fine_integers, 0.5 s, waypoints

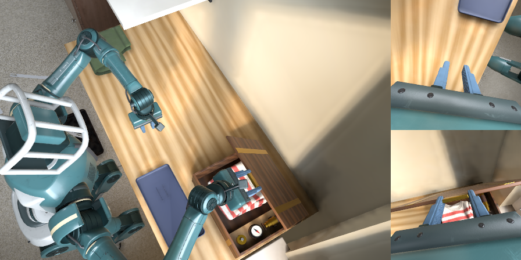R 557 -368 335, 86 -1 -51, -2 -100 0, 50. L 381 27 164, 1 0 -100, -100 1 -1, 28. Base. Camera 221 -516 1284, 25 36 -90, 87 -48 5
55739,-36770,33475,27208,-194,15522,5015,38069,2734,16358,-22120,22257,-139,2779,0,0,0

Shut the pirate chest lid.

54841,-36623,32742,27399,-82,15211,4713,38080,2778,16320,-22122,22259,-142,2779,3,4,2
